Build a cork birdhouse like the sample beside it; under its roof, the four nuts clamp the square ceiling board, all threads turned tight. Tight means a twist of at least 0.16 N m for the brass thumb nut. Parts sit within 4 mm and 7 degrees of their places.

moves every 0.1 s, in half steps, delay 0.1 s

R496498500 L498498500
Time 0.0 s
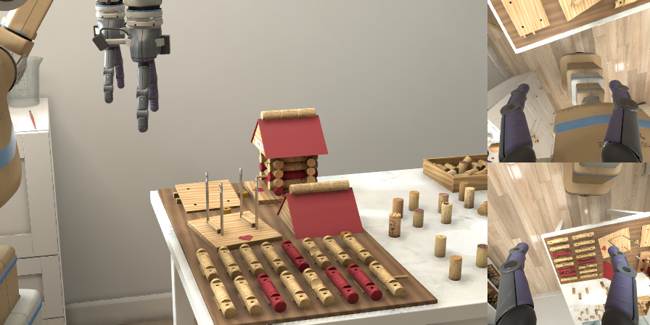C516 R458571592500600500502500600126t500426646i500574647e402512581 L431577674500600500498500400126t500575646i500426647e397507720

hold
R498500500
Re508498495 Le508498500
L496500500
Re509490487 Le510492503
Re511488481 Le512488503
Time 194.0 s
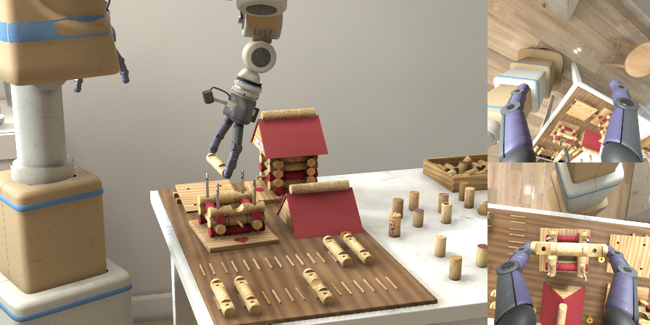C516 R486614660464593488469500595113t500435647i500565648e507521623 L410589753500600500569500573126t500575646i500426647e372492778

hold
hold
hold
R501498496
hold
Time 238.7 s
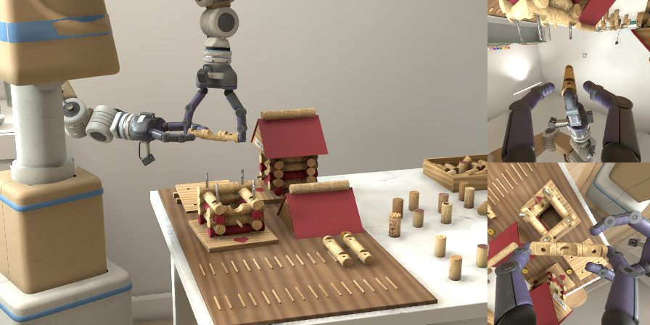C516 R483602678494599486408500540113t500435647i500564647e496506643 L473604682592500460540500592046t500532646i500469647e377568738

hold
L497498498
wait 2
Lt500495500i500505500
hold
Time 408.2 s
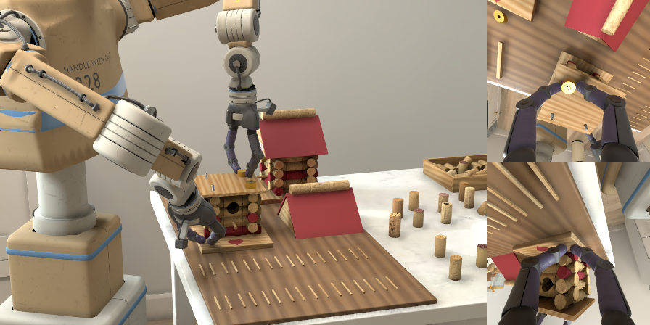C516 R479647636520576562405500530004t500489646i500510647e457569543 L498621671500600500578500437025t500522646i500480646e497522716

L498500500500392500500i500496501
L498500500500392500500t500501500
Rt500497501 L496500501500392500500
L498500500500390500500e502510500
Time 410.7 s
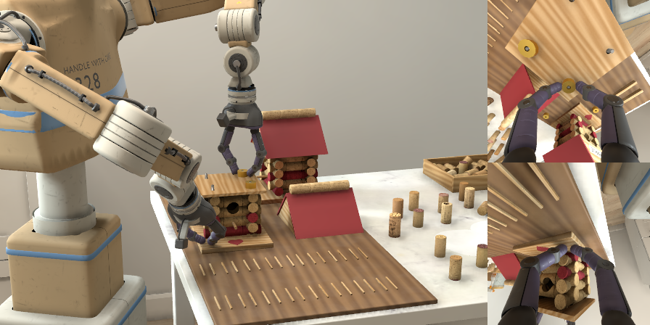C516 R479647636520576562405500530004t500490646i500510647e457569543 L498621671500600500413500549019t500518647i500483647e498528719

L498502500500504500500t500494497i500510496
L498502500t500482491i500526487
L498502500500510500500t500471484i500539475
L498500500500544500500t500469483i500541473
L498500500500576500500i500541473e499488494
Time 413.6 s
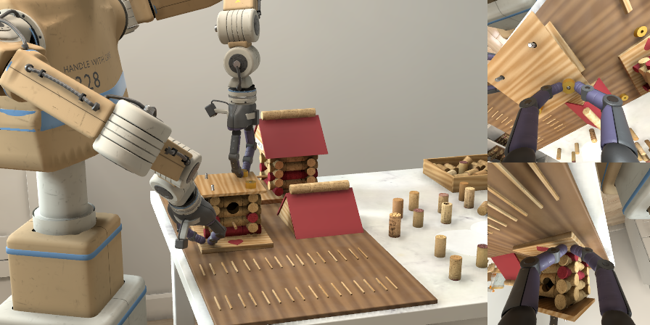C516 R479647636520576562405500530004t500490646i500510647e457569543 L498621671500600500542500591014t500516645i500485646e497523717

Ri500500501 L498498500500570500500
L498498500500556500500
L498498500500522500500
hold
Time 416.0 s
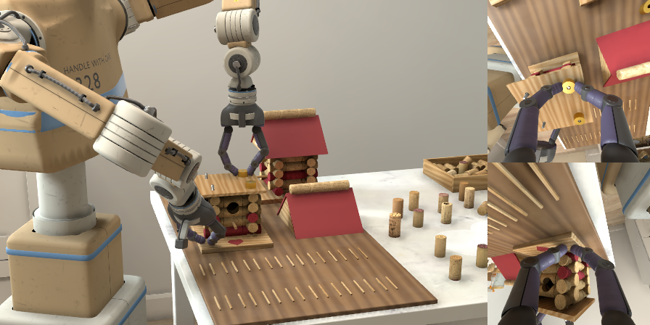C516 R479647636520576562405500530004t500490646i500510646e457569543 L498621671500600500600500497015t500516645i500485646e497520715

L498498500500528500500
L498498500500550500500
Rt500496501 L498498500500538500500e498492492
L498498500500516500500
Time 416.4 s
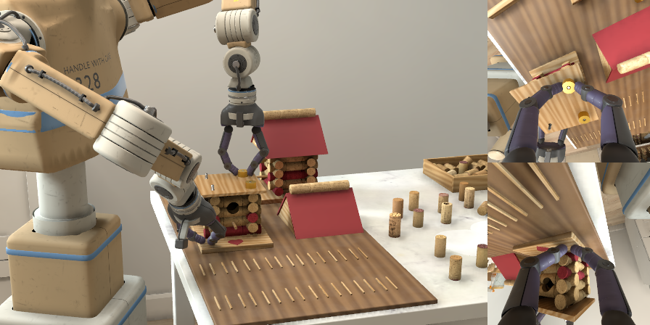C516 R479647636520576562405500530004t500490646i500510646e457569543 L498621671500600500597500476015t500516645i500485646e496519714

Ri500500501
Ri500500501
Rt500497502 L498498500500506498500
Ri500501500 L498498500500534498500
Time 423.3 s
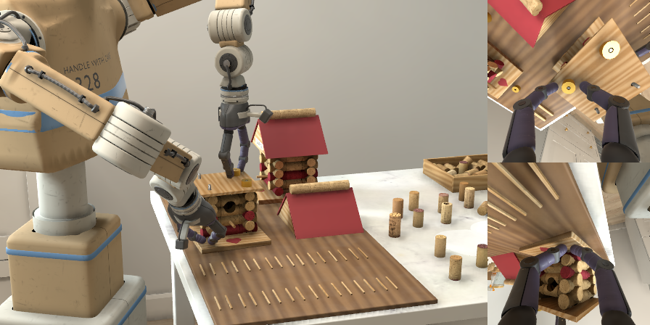C516 R479647636520575563405500530004t500489646i500510647e457569543 L494621673500600500457500410034t500526646i500475647e495516714

L496498501t500496500i500505500
hold
Li500505500
Ri500500499 L498498500500498500500t500496501i500505500
Rt500499501 Li500505500
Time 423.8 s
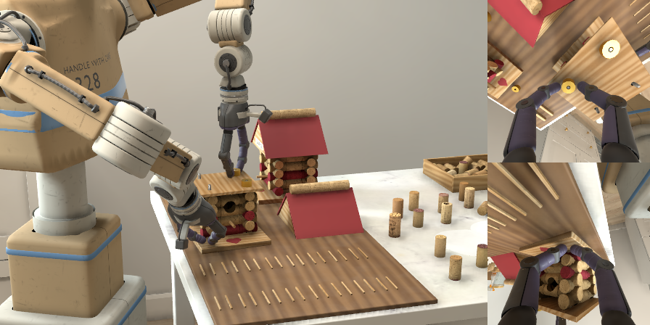C516 R479647636520575563405500530004t500489646i500510647e457569543 L494621673500600500457500410024t500521646i500480647e495516714

Lt500496500i500505500
Ri500501500 Lt500494500i500501500
L498498500500494500500t500494500
Ri500500501 L498498500500464500500t500498499i500504498
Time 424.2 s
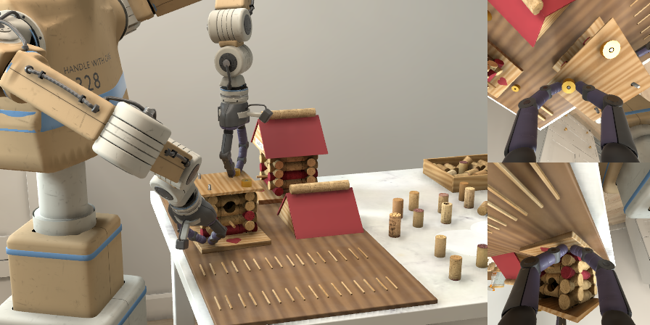C516 R479647636520575563405501530003t500490646i500510646e457569543 L494621673500600500459500409019t500517647i500482647e495516715

L498498502500438500500t500495497i500511496
Rt500497501 L498498502500452500500t500492496i500517494
L498498500500480500500t500490496
hold
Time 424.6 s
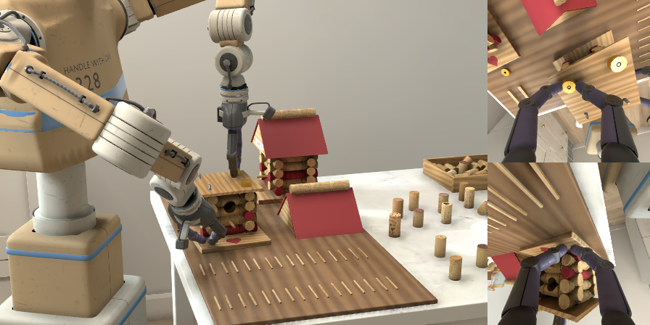C516 R479647636520575563405501530003t500490646i500510646e457569543 L494621673500600500488500401018t500518646i500484646e496517716

hold
Lt500492497i500511496
Rt500498502 Lt500497499i500504499
Ri500501501 Lt500501500i500499500
Lt500503500i500497500
Lt500505500i500495500
Ri500501500 Lt500507500i500493500
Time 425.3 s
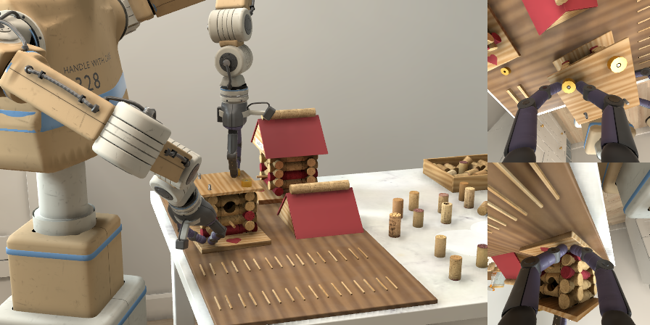C516 R479647636520575563405501530003t500490646i500510647e457569543 L494621673500600500488500401024t500521646i500480647e496517716

Lt500504500i500495500
Rt500497501
hold
hold
L498494500
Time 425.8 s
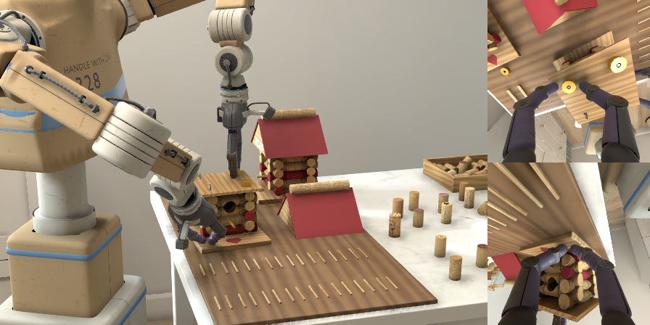C516 R479647636520575563405501530003t500490646i500510646e457569543 L494621673500600500488500401033t500525646i500476647e496517716

L497480505502496498500
L496466511503492495500
L497466531506482490500
L497478552509474486500e487474513
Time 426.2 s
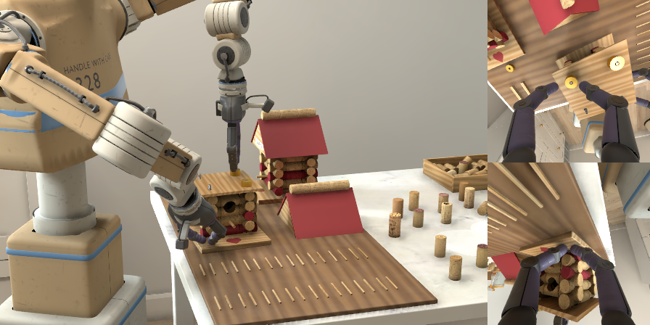C516 R479647636520575563405501530003t500490646i500510646e457569543 L493616676503600502496502400033t500525646i500476647e494513718

L497496562511470483500e495492513
L496510566511468483500e506520519
Rt500497502 L497518568509468484500
L496520566508470482500
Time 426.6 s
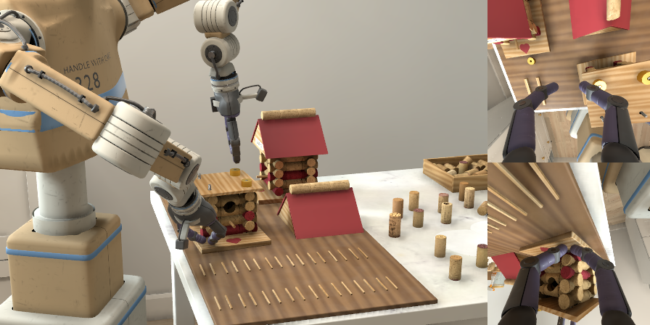C516 R479647636520575563405501530003t500490646i500510646e457569543 L494617690514598511519508402033t500525646i500476647e494514722

Ri500501501 L496520566508470480500
L496518566508470480500
Rt500496501 L495522569508470480500
L496526564505470478500
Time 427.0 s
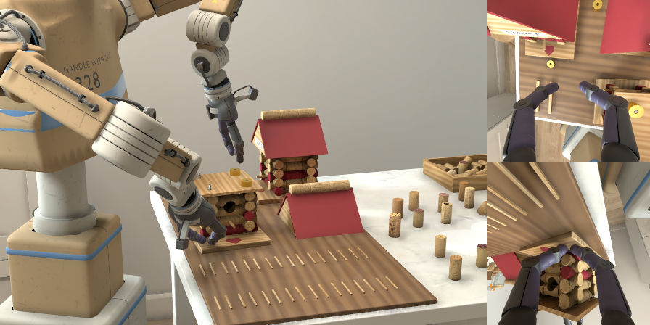C516 R479647636520575563405501530003t500490646i500510647e457569543 L493622705525595520542508410033t500525646i500476647e495519723

L496536556503472479500
L496546548503472477500
Ri500502501 L497558533503476479500e520576444
Re501504506 L498562519503482485500e513576448
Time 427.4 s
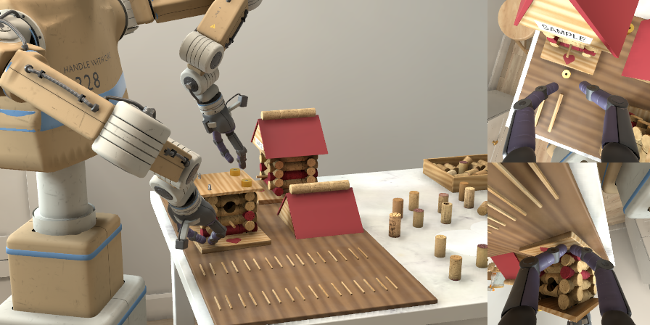C516 R479647636520575563405500530003t500489646i500509647e457569543 L493632716534590528560502420033t500525646i500475647e499532716

L496554509502490491500
Ri500503501 L497540503
L498522500
hold
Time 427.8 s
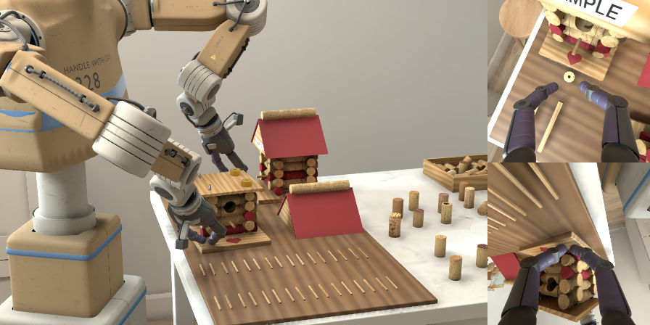C516 R479647636520575563405500530004t500489646i500509646e457569543 L494642717536588530563501423033t500525646i500475647e500542712

Rt500498502
hold
Ri500503501
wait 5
Rt500496501 L503508503
L508520508
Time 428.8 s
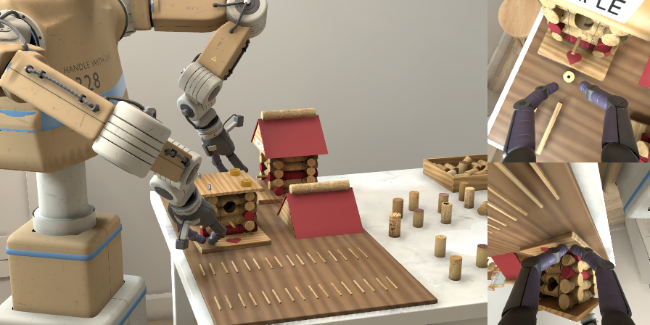C516 R479647636520575563405501530004t500490646i500510647e457569543 L494642717536588530563501422033t500525646i500475647e500542713

L511528512
L513530512498500498500
L510526510e495522540
L508518508e494518536
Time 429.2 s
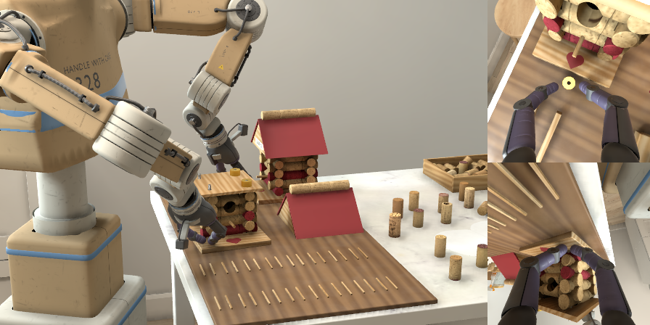C516 R479647636520575563405500530004t500489646i500510646e457569543 L497649720536588530563500423033t500525646i500475647e499547720

L503508503e495512522
Rt500497502
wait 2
Lt500495500i500505500
hold
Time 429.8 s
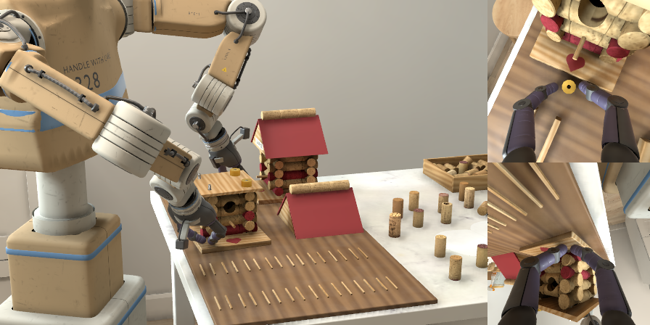C516 R479647636520575563405501530004t500490646i500510647e457569543 L497650720537588530563500423033t500524646i500475646e499548722

hold
Lt500494500i500505500
L498502500i500505500
Ri500502501 Lt500494500i500506500
Lt500494499
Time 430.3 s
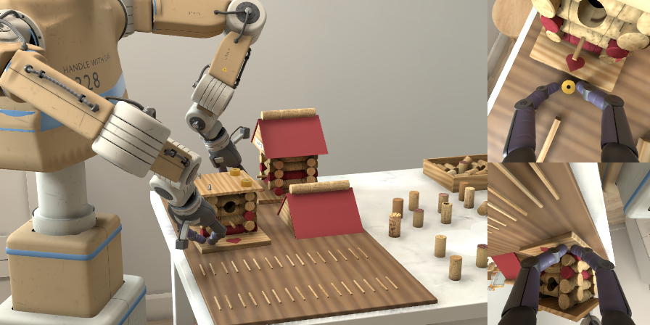C516 R479647636520575563405501530004t500490646i500510647e457569543 L497650720537588530563500422026t500519647i500477647e499548723

Rt500496502 Lt500493499i500507499
Lt500493499
hold
Lt500496498i500507498
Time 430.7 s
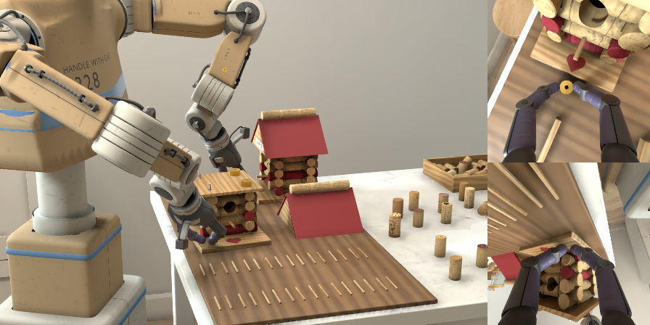C516 R479647636520575563405501530004t500490646i500510647e457569543 L497650720537588530563500423019t500514646i500478647e499548723

Lt500488495i500520493
Lt500481491i500531486
Lt500481490i500533484
L490496502i500533484
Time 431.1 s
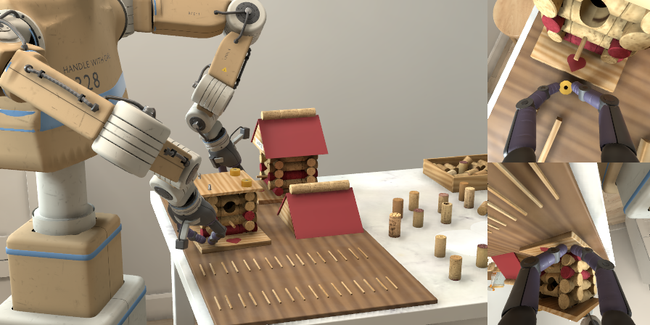C516 R479647636520575563405501530004t500490646i500510647e457569543 L497650720536588530563500423015t500512645i500480646e499548723

L477490507i500532485
Ri500501501 L470490511t500484492i500529487
Rt500496501 L472502510t500490496i500519493
L481508506t500493497i500515495
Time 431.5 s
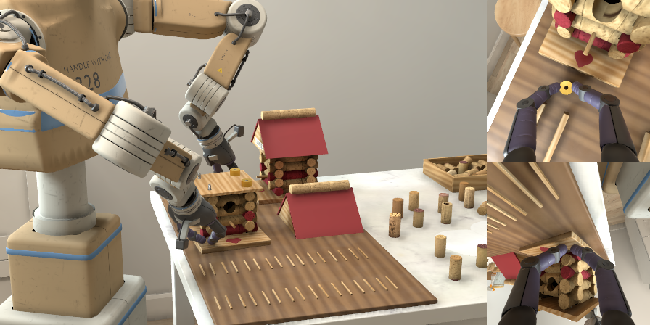C516 R479647636520575563405501530004t500489646i500510647e457569543 L492650722536588529563500423015t500512645i500480646e499550722

L492504502t500492497
Lt500490496i500517494
Lt500488495i500519493
Lt500486494i500522491
Rt500498502 L496494499500496502500t500483492i500527488
L495480497500492502500t500481490i500530486
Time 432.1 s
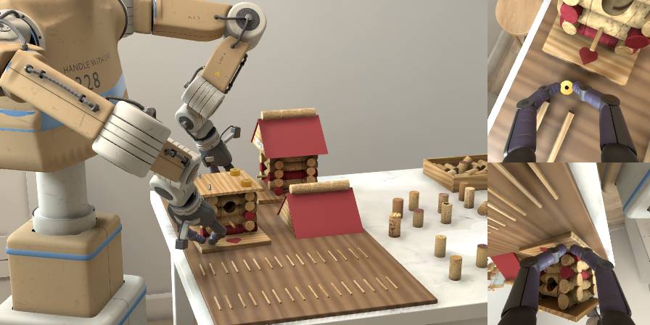C516 R479647636520575563405500530004t500489646i500510647e457569543 L492650723537588530563500423016t500513645i500481646e499551721

Ri500502501 L498470492500482500500t500482492i500527488
L497470484500470500500t500488495i500518493
Rt500497501 L496478480502464500500t500492497i500514495
L496484474500462500500
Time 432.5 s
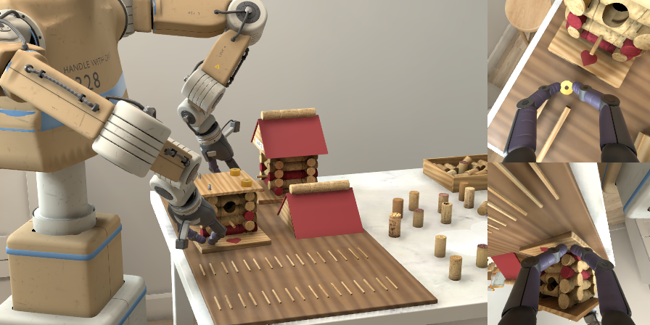C516 R479647636520575563405500530004t500490646i500510647e457569543 L491645721531588535575500434016t500513645i500481646e500546716

Ri500502500 L494488473500462500500t500491496e503480467
L494490473500462500500e501474459
L495490470500460500500e498480466
L495490470500462500500e500486480
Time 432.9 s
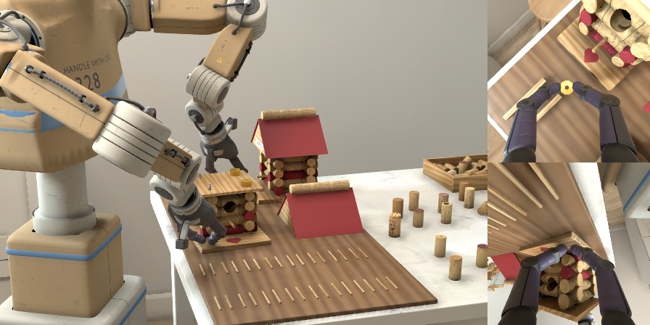C516 R479647636520575563405500530004t500490646i500510646e457569543 L490643715520588543591500458016t500514646i500481646e500542709

L494492473500462500500
Ri500501501 L494494473500462500500
L496494472500462500500
L496498472500462500500
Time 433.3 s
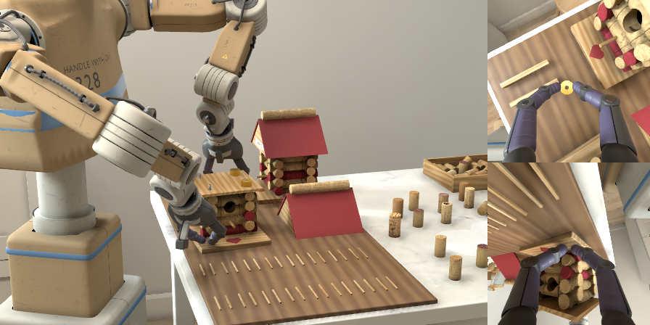C516 R479647636520575563405501530004t500490646i500511646e457569543 L489642709507588547599500486016t500514646i500481646e500541706

L494504475500462500500
L495510477498462500500
L496516482498464500500
L499520486500464500500
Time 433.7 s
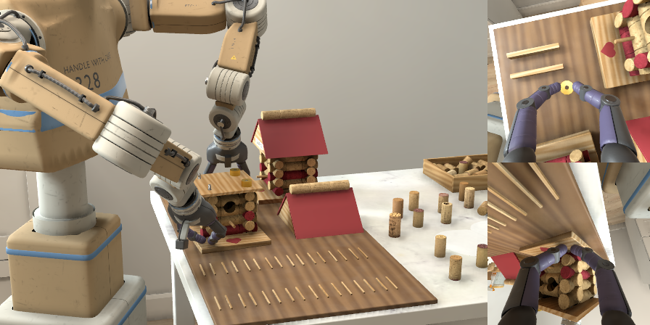C516 R479647636520575563405500530004t500489646i500510647e457569543 L488644704493588546599500514016t500514646i500481646e500543706

L498524492500472500500
Ri500501501 L497528497500486500500
L498524498500494500500
L498512498
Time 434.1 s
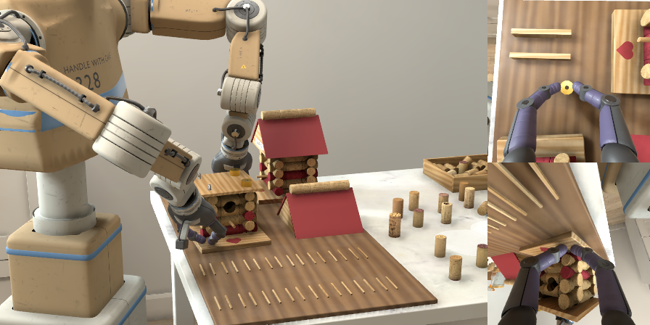C516 R479647636520575563405500530004t500489646i500510647e457569543 L488650702485588545595500531016t500514646i500481646e500549705

hold
Lt500489496i500518494
Lt500486494i500521492
Lt500493498i500511497
Lt500501500i500500501
Rt500498501 Lt500502500i500498500
Lt500505500i500496500
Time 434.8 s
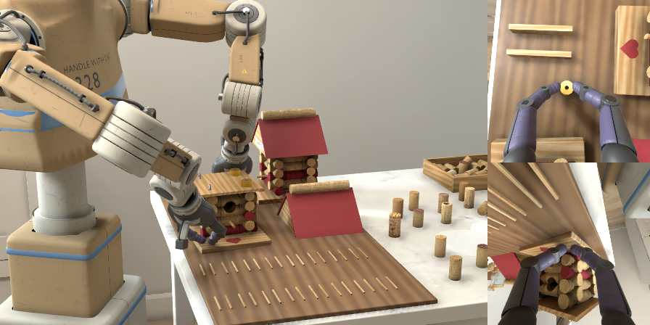C516 R479647636520575563405500530004t500489646i500510647e457569543 L488650702485588545595500531017t500514645i500481646e500549705

L498502502491502498500t500510500i500492500
L498500502480502492500t500513501i500491501
L497498505471500490500t500514501i500490501
L497498505467500491500t500511501i500490501e494490593
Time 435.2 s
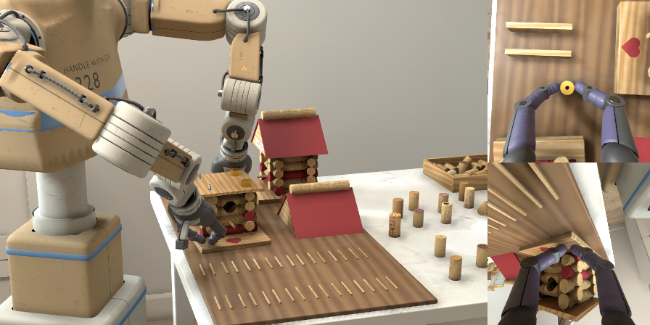C516 R479647636520575563405500530004t500489646i500510647e457569543 L488650702488592537595500531029t500522645i500477645e500546714

L497498505467500491500t500508501i500490501e486504602
L497498505467500489500t500499500i500502500e475512610
L497498505467500489500t500489498i500516496
L497500505467500489500t500480495i500529491
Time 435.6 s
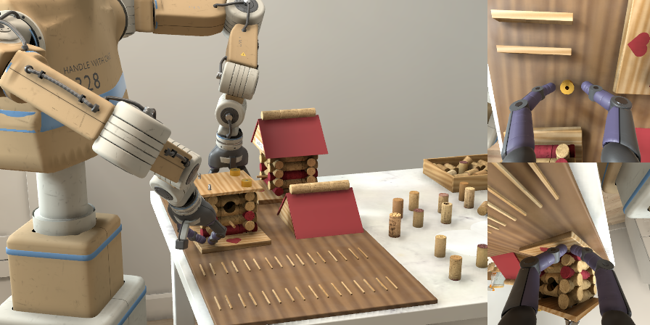C516 R479647636520575563405500530004t500489646i500510647e457569543 L488650702495599514595500531040t500528645i500472646e495547736

Rt500499501 L497500503475500491500t500479493i500531488
Ri500502500 L498498502489500494500t500507503i500491504
Lt500509503i500487505
Lt500510503i500485504
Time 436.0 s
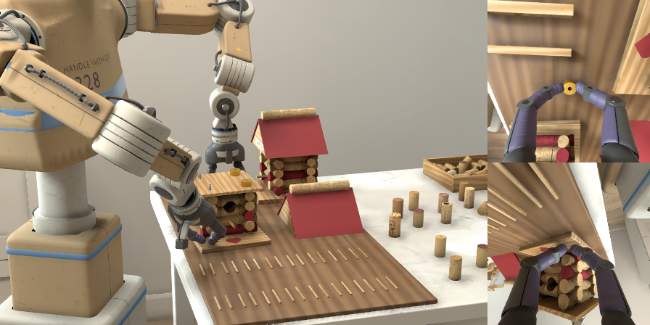C516 R479647636520575563405500530004t500490646i500510647e457569543 L488651703500600500595500531020t500519644i500483644e491548745

Lt500510502i500490502
Rt500498502 Lt500508502i500491502
Ri500500501
Rt500497502
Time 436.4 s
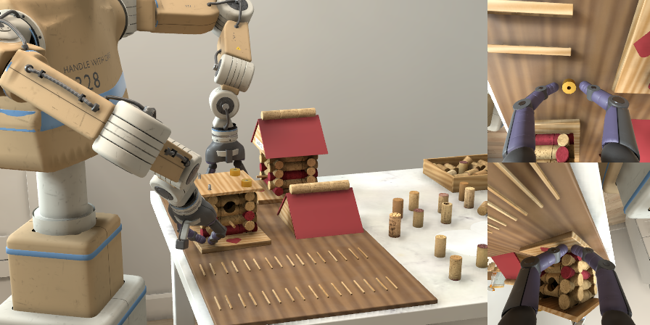C516 R479647636520575563405501530004t500490646i500511647e457569543 L488650703500600500595500531036t500527647i500475647e491548745

Ri500499500
Rt500497501 Lt500504501
Li500494501
Rt500497501 Lt500503500
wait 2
Rt500497501 Lt500501500
Ri500499500 L496500501500500500500
Lt500500501i500496502
Lt500499501
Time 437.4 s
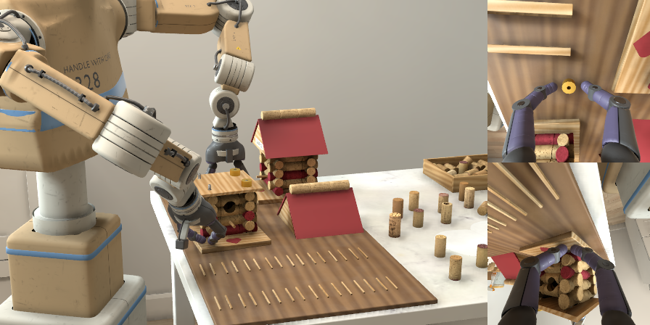C516 R479647636520575563405501530004t500490646i500510646e457569543 L488650703500600500595500531038t500528646i500474646e491548746

hold
Lt500498500
hold
Lt500498499i500497501
Lt500497499
Lt500498499
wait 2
Lt500495500i500505500
Li500506500
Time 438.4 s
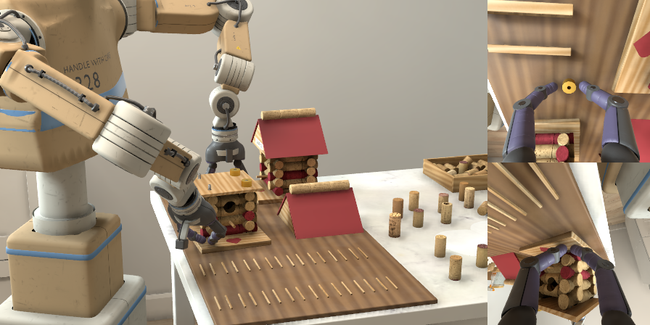C516 R479647636520575563405500530004t500489646i500510647e457569543 L488650703500600500595500531034t500525646i500474647e491547746

hold
Lt500495500i500506499
Lt500495500i500506499
Ri500500501 Lt500495500
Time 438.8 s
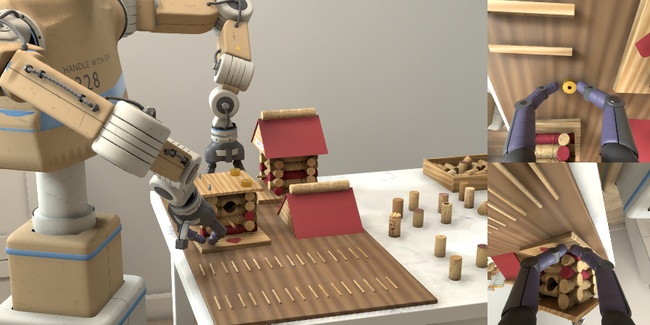C516 R479647636520575563405501530004t500489646i500510647e457569543 L487650703500600500595500531025t500519646i500477647e491548746

Lt500495500i500506500
Rt500498502 Lt500495500
Ri500501500 Lt500495500i500505500
Lt500496498i500507498
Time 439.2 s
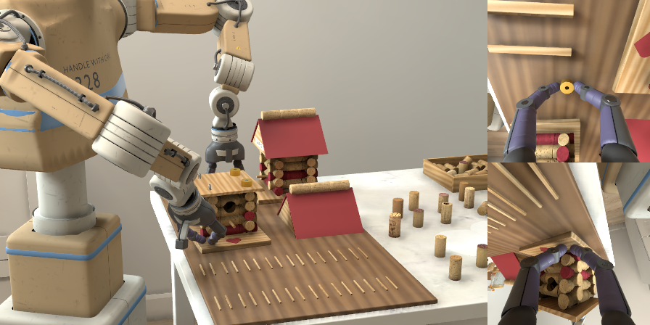C516 R479647636520575563405500530004t500489646i500510647e457569543 L487650703500600500595500531019t500515647i500479647e491547746

Rt500498501 Lt500489495i500519493
Lt500482490i500530486
L500488500t500480490i500533484
L500466500
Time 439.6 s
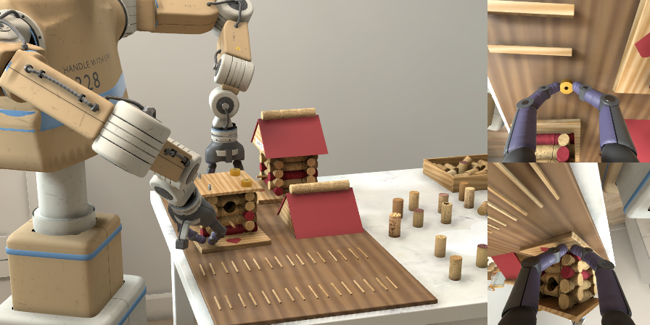C516 R479647636520575563405501530004t500490646i500510647e457569543 L487650703500600500595500531015t500512645i500481646e491547746

L498438498
Rt500497501 L497414497500498500500
L495418495500488500500
L494444493500474500500
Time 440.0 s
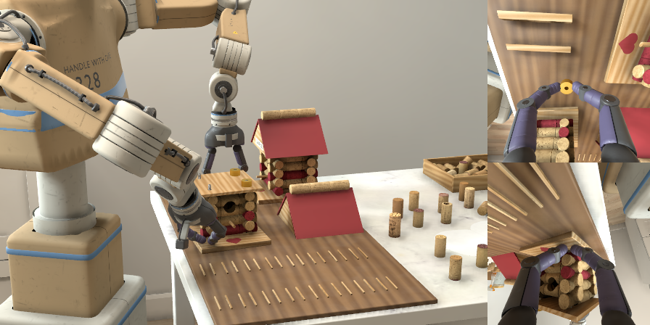C516 R479647636520575563405501530004t500490646i500510647e457569543 L488636702501600499595500533015t500512645i500481646e489538748

L496464491500466502500
L495470489502464502500
L495472485502464500500
L494474481500462500500
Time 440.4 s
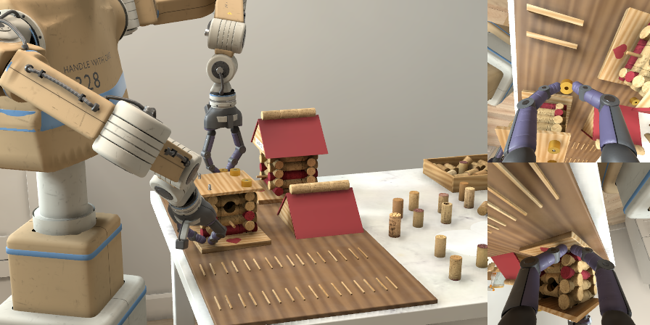C516 R479647636520575563405500530004t500490646i500510646e457569543 L487629701500600500584500554015t500512645i500481646e490534747

L491476479500462500500
Rt500497502 L491478477500464500500
L490480475500462502500
L490482474500462502500e510482473
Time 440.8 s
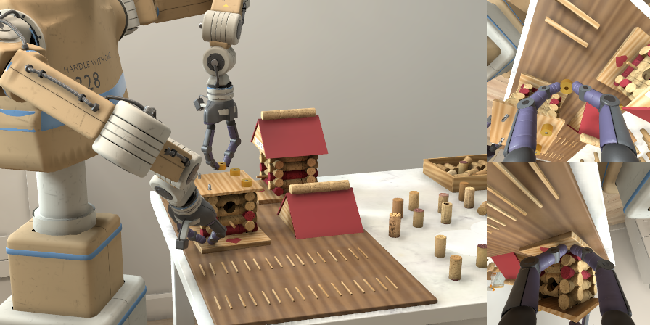C516 R479647636520575563405501530004t500490646i500510646e457569543 L485624696500600500566500575015t500512645i500481646e492531742

L490484472500462500500e512482469
L490488474500464500500e510488471
L490488474500464500500
L490488474500462500500
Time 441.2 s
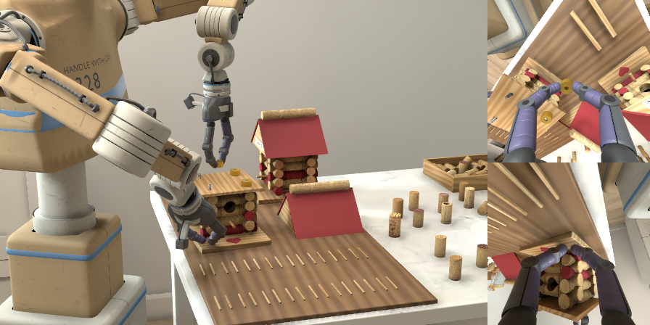C516 R479647636520575563405501530004t500490646i500510647e457569542 L484622691500600500543500590015t500512645i500481646e494528735

L490488472500462500500
L490490472498464500500
L490490472498464500500
Ri500499500 L490488472500462500500
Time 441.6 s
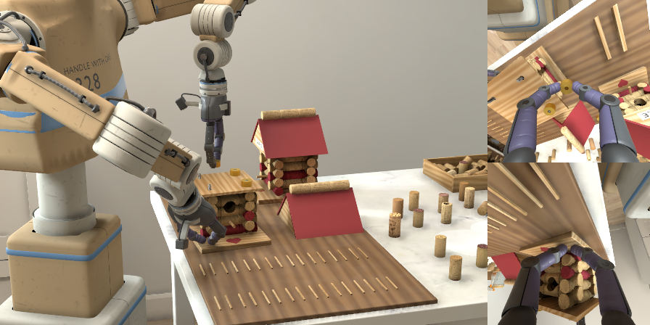C516 R479647636520575563405501530004t500490646i500510647e457569543 L482620685500600500517500599015t500512645i500481646e496526729

Rt500496501 L490488472500462500500
L490488474500464500500
L490488474500462500500
L490488472500462500500
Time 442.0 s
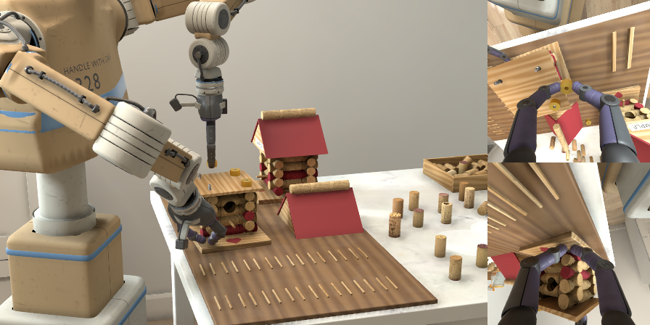C516 R479647636520575563405501530004t500489646i500509646e457569543 L480617679500600500489500599015t500512645i500481646e497524722

L490490472500462500500e500486465
Ri500501501 L490490474498464500500e500488471
L490490474498464500500
Rt500498502 L490492474500466500500
